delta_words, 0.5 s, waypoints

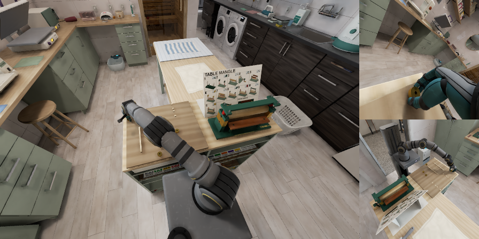R -344 657 522, 0 100 0, -68 0 73, 21, tips 13 19 105, 17 54 106, 4 52 106. Base. Head -13 52. Camera 684, 0 79 62, 100 0 0

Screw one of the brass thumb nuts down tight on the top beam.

R right 11 up 25 away 1 close 17t501513497i500492498m500498499 E500500
